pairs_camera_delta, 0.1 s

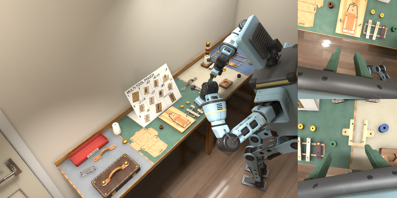R 465 -151 1910, -19 60 78, 48 -63 61, 81. L 305 47 1574, -14 52 84, 73 -52 44, 33. Base. Camera 2213, -11 -72 -68

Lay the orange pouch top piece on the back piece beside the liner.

R: position x=+0 y=+0 z=+0 | L: position x=+0 y=-1 z=+0 | base forward=-1 left=-35 turn_left=-0.6
